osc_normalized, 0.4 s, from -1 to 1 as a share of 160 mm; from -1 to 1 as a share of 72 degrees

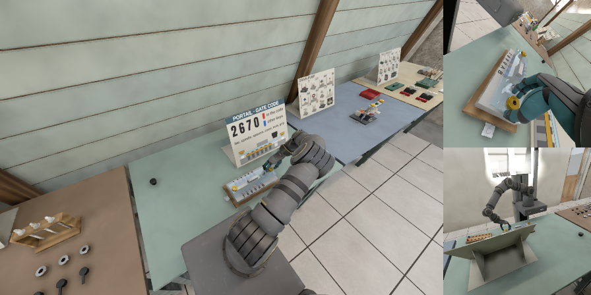R 295 -344 75, 0 2 -100, 23 97 2, 35, tips 12 16 104, 20 63 105, 5 64 106. Base. Camera 8 118 762, 59 -33 -74, -49 -87 0

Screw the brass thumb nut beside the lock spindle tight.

[0.003, 0.000, -0.001, 0.004, -0.011, 0.544, 0.13, 0.000, 0.000, 0.000, 0.000, 0.000, 0.000, 0.000, 0.000, 0.000, 0.000, 0.000, 0.000]
